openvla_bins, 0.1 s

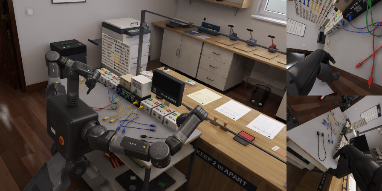R 236 199 1459, 17 72 67, -67 -42 61, 20, tips 15 22 125, 15 71 126, 7 44 75, -10 40 66, -21 39 60. L -409 -32 1875, -50 73 46, -8 49 -87, 21, tips 15 -22 124, 15 -72 125, 6 -43 74, -10 -40 66, -21 -39 60. Base. Camera 1941, 9 -87 -49

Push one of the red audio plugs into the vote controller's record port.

128 128 128 128 128 128 55 128 128 128 128 128 128 128 128 128 128 128 128 128 128 128 128 133 131 128 128 128 56 128 128 128 128 128 128 128 128 128 128 128 128 128 128 128 128 128 128
